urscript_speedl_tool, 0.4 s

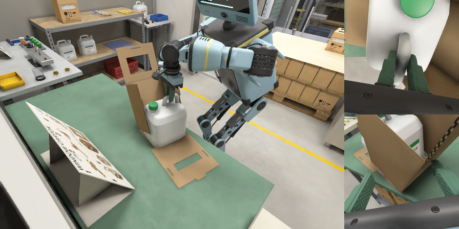R -10 522 933, -10 33 -94, -99 -1 10, 90. L 10 486 723, -3 100 -1, -54 -1 84, 18. Base. Camera 1503, 3 63 78, 100 -4 0

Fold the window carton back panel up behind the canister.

speedl(in_tool([0.086, -0.080, 0.081, 0.16, 0.04, -0.07]), a=5) # right
rq_move(46) # right
speedl(in_tool([0.000, 0.000, 0.000, 0.00, 0.00, 0.00]), a=5) # left
rq_move(255) # left
set_base([0.000, 0.000, 0.000])
